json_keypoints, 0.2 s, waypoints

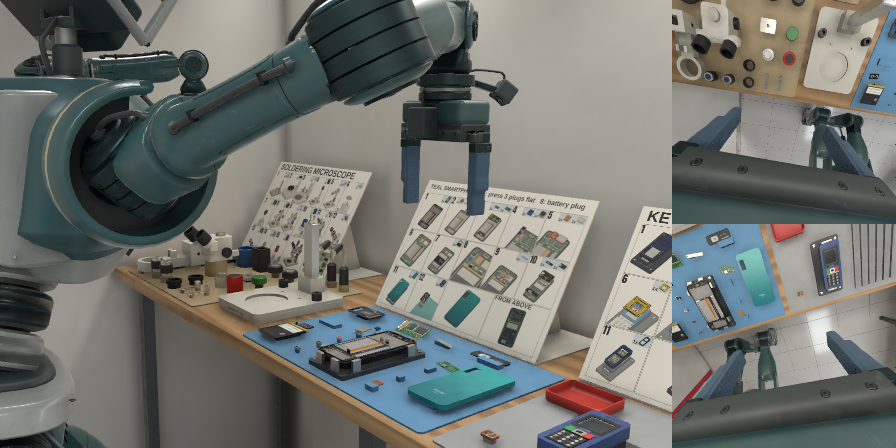R 399 -318 305, 0 0 -100, 0 -100 0, 110. L 366 430 295, 0 0 -100, 0 -100 0, 110. Base. Camera -160 -950 415, 53 83 -17, 84 -54 1
{"right": {"points": [399.3, -318.1, 425.4, 399.3, -253.0, 305.4, 399.2, -383.0, 305.4]}, "left": {"points": [365.5, 430.5, 415.2, 365.6, 365.4, 295.3, 365.4, 495.4, 295.1]}, "base": [0.0, 0.0, 0.000]}

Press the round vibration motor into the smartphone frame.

{"right": {"points": [399.1, -318.6, 425.3, 399.2, -253.4, 305.4, 399.0, -383.4, 305.2]}, "left": {"points": [365.4, 430.0, 415.4, 365.5, 364.9, 295.4, 365.3, 494.9, 295.4]}, "base": [13.1, 27.2, 0.023]}
